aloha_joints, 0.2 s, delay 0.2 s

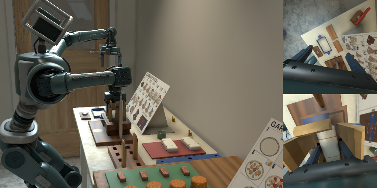R joints 99 18 -103 106 -85 77 -2, 386 -10 107, 1 2 -100, 100 -1 1, 61. L joints 140 61 -126 91 -67 99 -104, 440 383 303, 0 0 -100, 78 -63 0, 109. Torso joints 301. Base. Camera 38 -1617 658, 28 92 -26, 96 -28 3
[2.445, 1.058, -2.196, 1.596, -1.177, 1.730, -1.810, 0.99, 1.723, 0.312, -1.801, 1.857, -1.491, 1.337, -0.043, 0.55, 0.301, 0.000, 0.000, 0.000]

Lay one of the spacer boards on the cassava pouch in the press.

[2.265, 1.115, -2.168, 1.661, -1.284, 1.591, -1.586, 0.65, 1.850, 0.351, -1.709, 1.856, -1.340, 1.441, -0.088, 0.55, 0.301, 0.000, 0.000, 0.000]
